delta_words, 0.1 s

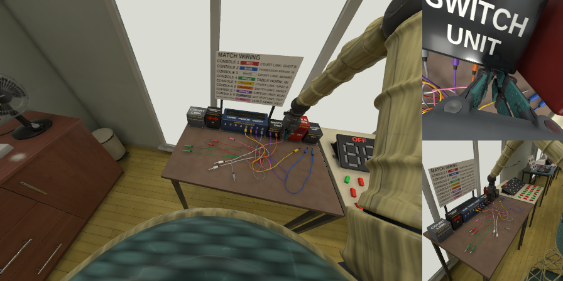R 456 640 616, 0 100 -1, 98 0 -22, 10. Base. Camera 696, 0 74 67, 100 0 0

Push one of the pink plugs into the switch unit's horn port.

R left 1 up 1 near 2 tipaway 0 open 14 B500500500
